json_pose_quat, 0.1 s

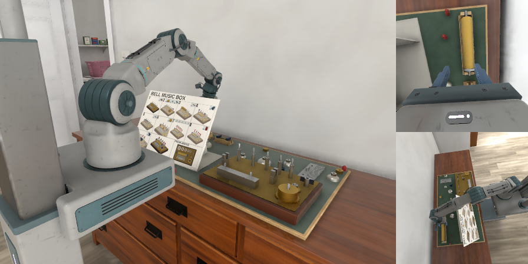R 714 219 128, 1 30 -96, 100 -2 0, 60. Base. Camera -273 -589 462, 72 62 -31, 65 -76 0
{"arm": {"position": [0.714, 0.219, 0.128], "rotation": [0.104, -0.705, -0.693, -0.107], "gripper": 0.060}, "base": [0.000, 0.000, 0.000]}

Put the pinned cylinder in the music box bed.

{"arm": {"position": [0.731, 0.264, 0.123], "rotation": [0.101, -0.707, -0.692, -0.104]}}
